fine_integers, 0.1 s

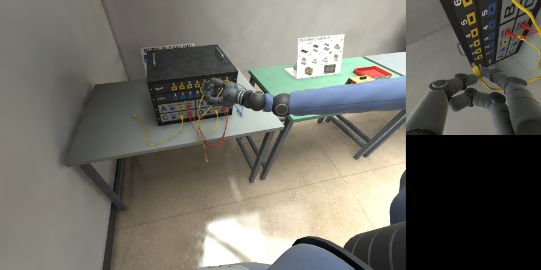R 838 -204 1126, 74 66 -14, -40 27 -88, 0, tips 0 -2 170, 15 23 178, -15 -24 120. Base. Head -14 46. Camera 133 -27 1574, 67 -16 -72, -24 -97 0
83787,-20362,112571,-13494,10600,-2672,0,0,-211,17010,1517,2279,17847,-1517,-2435,11961,0,0,0,-2395,8062

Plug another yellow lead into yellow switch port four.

86716,-20413,110379,-13441,10659,-2722,0,0,1262,16054,1517,152,17002,-1517,-2521,11875,2,-8,-1,-2379,8057
